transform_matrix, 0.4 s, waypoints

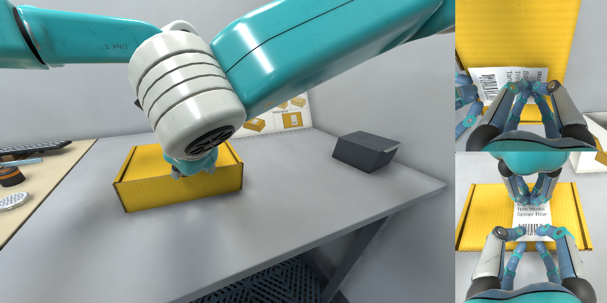R 444 73 920, 71 21 -67, -27 -80 -53, 26, tips 0 -19 123, 19 0 123, 0 20 123, -20 0 123. L 531 100 910, 0 3 -100, 49 87 3, 0, tips 0 6 121, 4 0 121, 0 -6 121, -5 0 121. Base. Head 0 29. Camera 165 0 1089, 88 0 -48, 0 -100 0
right matrix: 0.650 -0.267 0.711 0.444 -0.557 -0.804 0.207 0.073 0.517 -0.531 -0.672 0.920; gripper: 0.026; thumb: 0.000 -0.019 0.123; index: 0.019 0.000 0.123; middle: 0.000 0.020 0.123; ring: -0.020 0.000 0.123
left matrix: -0.873 0.487 0.005 0.531 0.487 0.873 0.028 0.100 0.009 0.027 -1.000 0.910; gripper: 0.000; thumb: 0.000 0.006 0.121; index: 0.004 0.000 0.121; middle: 0.000 -0.006 0.121; ring: -0.005 0.000 0.121
base: 0.000 0.000 0.000
head: 0.001 0.500

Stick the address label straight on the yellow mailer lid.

right matrix: 0.651 -0.269 0.710 0.440 -0.557 -0.804 0.207 0.072 0.515 -0.530 -0.673 0.923; ring: -0.019 0.000 0.123
left matrix: -0.873 0.487 -0.012 0.528 0.487 0.873 0.031 0.102 0.026 0.021 -0.999 0.895; thumb: 0.000 -0.016 0.106; index: -0.027 0.000 0.094; middle: 0.000 0.025 0.096; ring: 0.025 0.000 0.095
head: -0.001 0.500
